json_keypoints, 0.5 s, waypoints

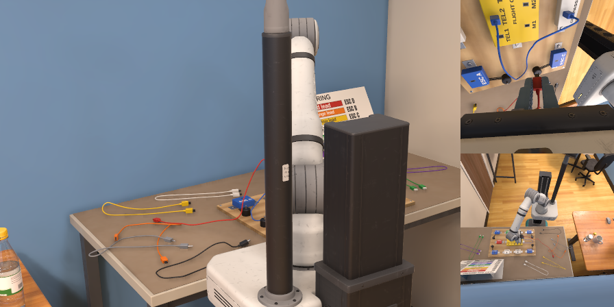R 480 -213 978, -35 37 -86, -94 -15 31, 14. Base. Camera -1044 737 1576, 85 -43 -29, -46 -89 -3
{"arm": {"points": [522.0, -256.9, 1081.4, 496.3, -210.0, 972.7, 464.7, -215.1, 983.2]}, "base": [0.0, 0.0, 0.000]}

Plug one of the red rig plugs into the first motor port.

{"arm": {"points": [469.0, -329.0, 1002.3, 472.9, -263.6, 901.3, 453.0, -265.1, 901.5]}}
